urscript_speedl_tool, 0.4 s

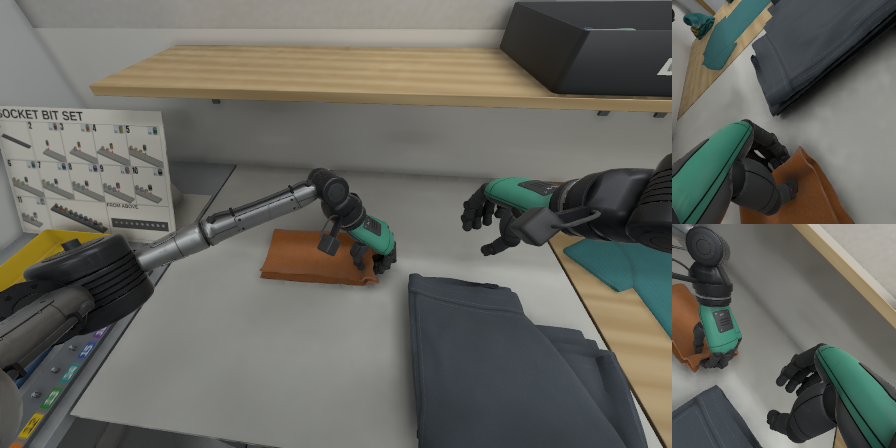R 216 312 281, -4 99 16, -23 -16 96, 30, tips 15 24 125, 21 69 125, 4 69 126, -13 70 121, -28 72 109. L 61 481 346, -11 99 6, -99 -11 12, 17, tips 15 -32 124, 21 -63 125, 4 -65 125, -12 -61 121, -28 -63 109. Base. Head 8 38. Camera 1297, -1 71 70, 100 2 0

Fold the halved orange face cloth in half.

speedl(in_tool([0.000, 0.000, 0.000, 0.00, 0.00, 0.00]), a=5) # right
rq_move(175) # right
set_thumb([0.000, 0.000, 0.000]) # right
set_index([0.000, 0.000, 0.000]) # right
set_middle([0.000, 0.000, 0.000]) # right
set_ring([0.000, 0.000, 0.000]) # right
set_little([0.000, 0.000, 0.000]) # right
speedl(in_tool([-0.001, 0.006, -0.002, -0.06, 0.00, 0.00]), a=5) # left
rq_move(255) # left
set_thumb([0.006, -0.057, -0.020]) # left
set_index([0.000, 0.031, -0.010]) # left
set_middle([0.001, 0.016, -0.004]) # left
set_ring([-0.001, 0.006, 0.000]) # left
set_little([0.001, 0.007, 0.000]) # left
set_base([0.000, 0.000, 0.000])
set_head([0.00, 0.00])
